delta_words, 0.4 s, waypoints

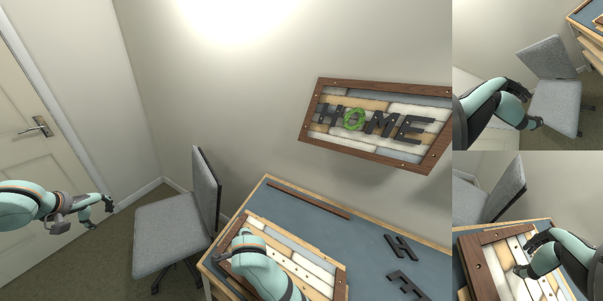R 58 547 255, 0 100 0, 20 0 98, 34, tips 13 16 104, 17 62 105, 4 63 105. L -369 414 278, 0 100 0, -17 0 -98, 41, tips 13 -12 105, 18 -66 105, 3 -66 106. Base. Head 0 27. Camera 622, 0 54 84, 100 0 0

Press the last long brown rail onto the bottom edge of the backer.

R right 121 away 96 cw 9 open 16t500492500i500508500m500508500 L right 1 away 1 open 1i500500500 B500500500 E500500
